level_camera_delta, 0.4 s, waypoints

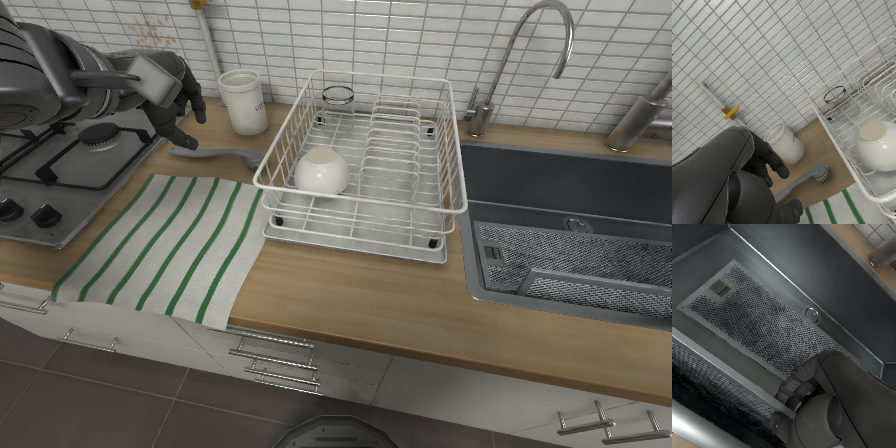R 560 425 212, -6 94 -34, 15 34 93, 6, tips 16 39 122, 21 59 124, 4 60 124, -13 59 122, -28 61 110. L -189 220 355, 5 94 35, -13 35 -93, 14, tips 15 -26 124, 15 -67 125, 7 -43 74, -10 -40 66, -22 -40 59. Base. Head 0 45. Camera 611, 0 76 65, 100 0 0

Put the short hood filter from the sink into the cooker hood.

R501510498508500498512t500490503i500505502m500505502r500506500l500506500 L501500500500500500501t500500500i499500500m500501499r500500500l500500500 B500500500
